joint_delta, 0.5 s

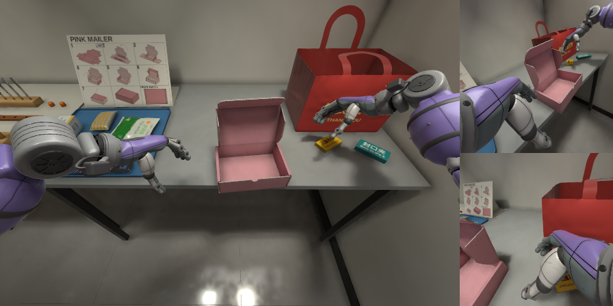R joints 78 44 -25 61 86 -75 1, 616 -303 896, -18 58 -80, 98 15 -11, 79, tips 15 0 125, 21 93 125, 4 94 125, -12 94 122. L joints 51 61 -26 133 64 -60 34, 429 135 911, -6 -35 -94, -91 40 -9, 85, tips 15 3 124, 21 -97 126, 4 -97 125, -13 -97 122. Torso joints 388. Base. Head 0 49. Camera 178 0 1265, 66 0 -75, 0 -100 0

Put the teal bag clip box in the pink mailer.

R476568476561363562650501t500500500i500500500m500500500r500500500 L500500500500500500500501t500500500m501500500r500500500
